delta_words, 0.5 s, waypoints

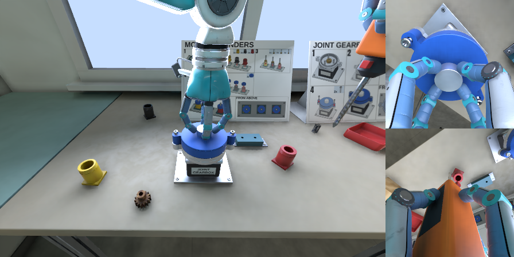R 244 -4 209, 0 100 0, -25 0 97, 35, tips 0 -24 122, 23 0 122, 0 24 122, -25 0 122. L 26 183 263, -2 100 -2, 1 2 100, 31, tips 0 21 123, 23 0 123, 0 -23 124, -21 0 123. Base. Head 0 35. Camera 1160, 0 58 82, 100 0 0

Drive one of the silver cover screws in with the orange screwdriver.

R up 1 ccw 53 tipleft 1 close 15t500527485i465498477m500464476r537498475 L left 3 up 24 near 1 tipright 1 open 15t500509500i508500500m500494500r491500500 E501500
